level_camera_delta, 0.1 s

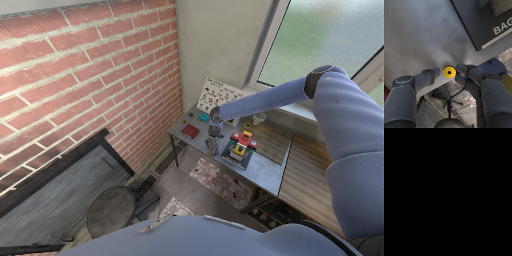R 135 865 500, 0 100 0, 34 0 -94, 33, tips 0 -28 176, 15 27 177, -15 27 177. Base. Head 2 50. Camera 1670, 0 77 64, 100 0 0

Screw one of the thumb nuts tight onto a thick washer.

R500505500500500500493t500506499i500495500m500495500 B500500500
